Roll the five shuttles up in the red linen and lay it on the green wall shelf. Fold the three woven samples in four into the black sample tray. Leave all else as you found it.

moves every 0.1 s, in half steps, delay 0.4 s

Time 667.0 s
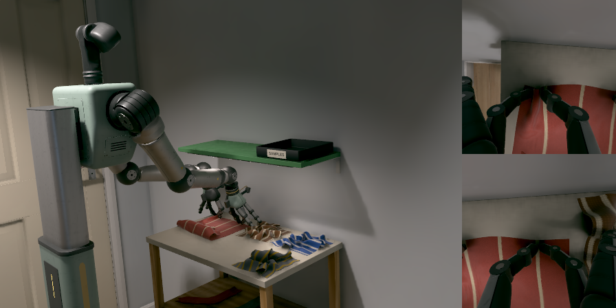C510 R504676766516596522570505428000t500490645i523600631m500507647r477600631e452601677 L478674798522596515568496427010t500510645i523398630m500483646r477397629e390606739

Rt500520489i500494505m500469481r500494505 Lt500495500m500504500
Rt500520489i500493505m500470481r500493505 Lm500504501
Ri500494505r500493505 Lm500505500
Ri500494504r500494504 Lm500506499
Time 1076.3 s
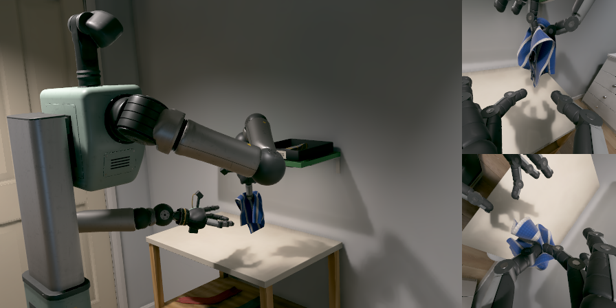C510 R515618670501588547502453588000t500495645i523578645m500512647r477577645e525571568 L494639662591525531533500405040t500529645i523398629m500472646r477399631e357615610

L529506510e532506516
L526506510
L522506509
L519504506e519506523
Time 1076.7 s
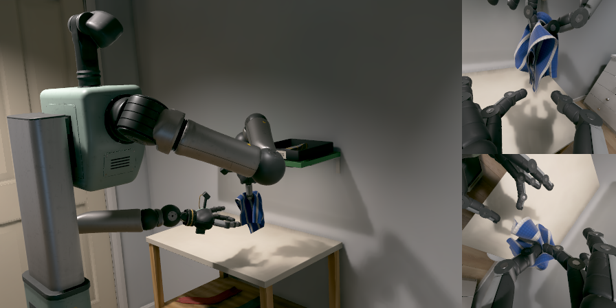C510 R515618670501588547502453588000t500495645i523578645m500512647r477577645e526571568 L500641665591525532533500406040t500529645i523398629m500472646r477399631e363617615

L513502504e511506526
L507500504e508506524
L503500503e505504515
Le503502508
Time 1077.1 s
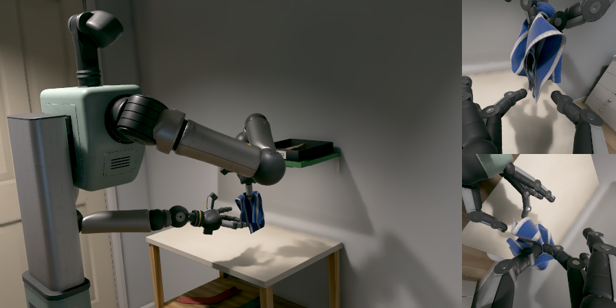C510 R515618670501588547502453588000t500495645i523578645m500512647r477577645e525571567 L506642666591525532533500406040t500529645i523398629m500472646r477399631e368618618

hold
hold
hold
hold
